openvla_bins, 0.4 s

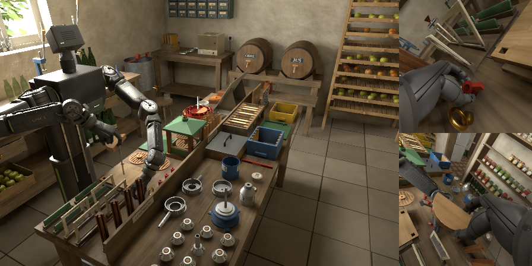R -357 40 1103, 2 76 65, 100 0 -2, 45, tips 13 11 105, 19 69 105, 6 68 106, -9 36 47, -19 35 42. L -287 299 1322, -2 90 44, 71 -30 64, 27, tips 13 -19 104, 21 -57 105, 6 -59 105, -8 -33 49, -18 -33 45. Base. Camera 907, -2 -88 -47

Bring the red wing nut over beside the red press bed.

128 128 128 128 128 128 94 128 128 128 128 128 128 128 128 128 128 128 128 128 128 128 127 115 121 128 128 128 37 128 126 127 127 129 127 128 129 127 128 127 127 128 127 128 128 128 128
